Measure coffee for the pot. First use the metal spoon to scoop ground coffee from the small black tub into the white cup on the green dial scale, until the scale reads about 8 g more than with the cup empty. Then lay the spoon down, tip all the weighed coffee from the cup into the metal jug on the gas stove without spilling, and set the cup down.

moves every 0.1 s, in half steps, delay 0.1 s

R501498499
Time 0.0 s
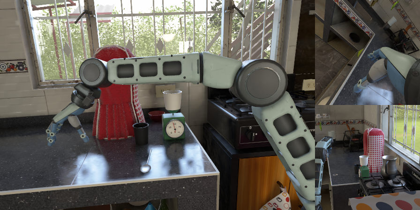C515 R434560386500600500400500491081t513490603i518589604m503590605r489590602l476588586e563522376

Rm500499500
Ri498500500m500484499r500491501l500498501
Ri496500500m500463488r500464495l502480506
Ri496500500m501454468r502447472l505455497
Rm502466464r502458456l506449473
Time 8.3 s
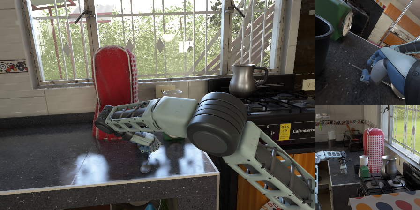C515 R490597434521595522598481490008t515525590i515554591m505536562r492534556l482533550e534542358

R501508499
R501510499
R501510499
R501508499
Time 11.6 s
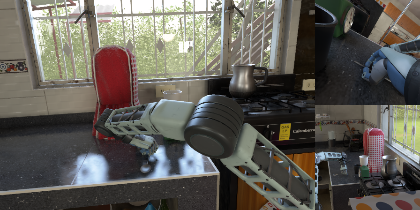C515 R490599434521595522597481489000t515531590i516544592m505537555r492534549l482534544e533543358

R504474499
R501470499r500501499
R501470499
R501480499
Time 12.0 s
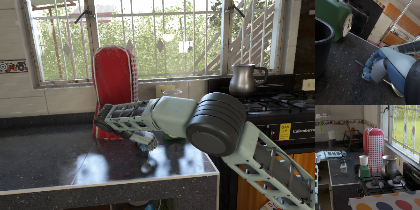C515 R490594434521595522597481489000t515531591i516544592m505538555r492535549l482534544e535542358

R501490499
hold
hold
Rt501507496i501493496
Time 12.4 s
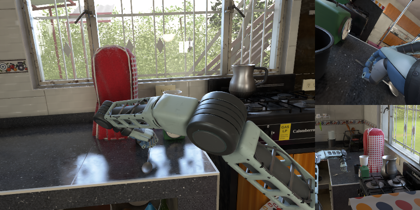C515 R490592434521595522597481489000t515531591i516544592m505538555r492535548l482534544e535542358

Rt502515491i502486490m500500501r500500501l500500501
Rt504523483i504479482
Rt504525480i504477478m500500499r499501499l500501500
Rt505526480l500501499
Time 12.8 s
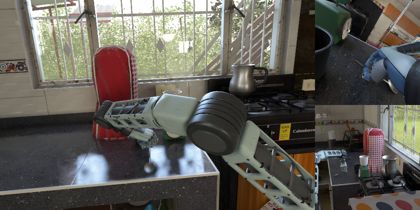C515 R490592434521595522597481489000t514531591i516544592m505538555r492535549l482534544e535542358

Rm500500498
Rl500500499
Rt506523481r500500499
R503496500
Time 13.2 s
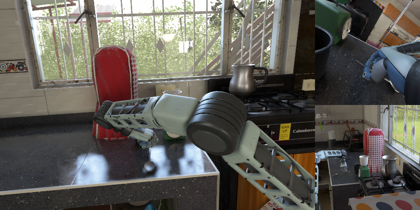C515 R490592434521595522597481489000t514533590i516544593m505537553r491536547l481535543e535542358

R503488500
R504476499501498501500
R507466496501492501500
R509460495500486500500
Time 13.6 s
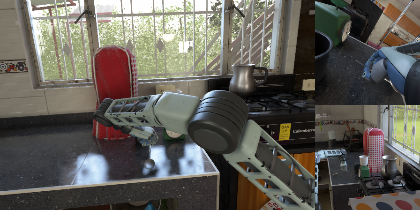C515 R491588434520595523598481491000t514533590i516544592m505537553r491536547l481535543e537540358

R510460493500478500500
R512462492503470500500
R513466494504466502500
R512470495504464502500
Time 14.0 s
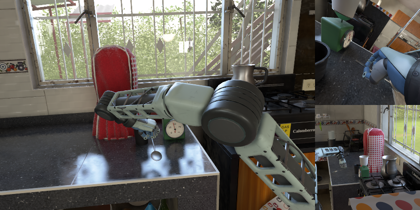C515 R493580433515595528598481511000t514533590i516544592m505537553r491536547l481535543e545533354

R506474497501464501500
R499476501501464501500
R493474507503464503500
R487472509503464503500
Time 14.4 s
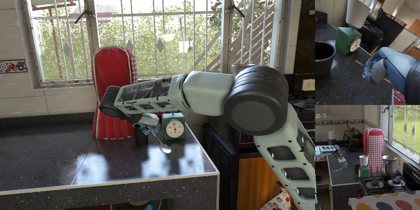C515 R492575434505595532591482537000t514533590i516544592m505537553r491536547l481535543e555526351

R482472513504464502500
R479474516504462502500
R471474518501462501500
R466474522500464503500
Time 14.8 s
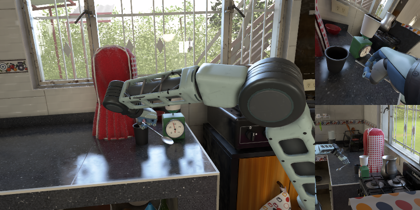C515 R486570438495594534577482561000t514533590i516544592m505537553r491536547l481535543e560523352

R462474526501464504500
R456472529503464503500
R449472533503464503500
R444474537501464504500
